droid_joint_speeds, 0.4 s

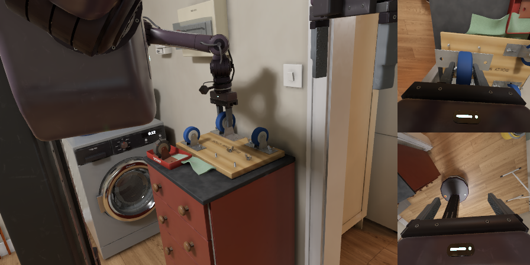R joints 141 48 -118 122 -84 34 158, 395 -201 441, 0 0 -100, 0 -100 0, 110. L joints 68 80 -82 97 -76 -6 125, 411 446 188, 0 0 -100, -32 95 0, 41. Torso joints 937. Base. Camera 115 -538 513, 18 93 -33, 97 -22 -11

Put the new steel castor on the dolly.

[0.00, 0.00, 0.00, 0.00, 0.00, 0.00, 0.00, 0.00, -0.23, -0.01, -0.10, 0.01, 0.32, -0.08, -0.01, 0.72, 0.000, 0.000, 0.000, 0.000]
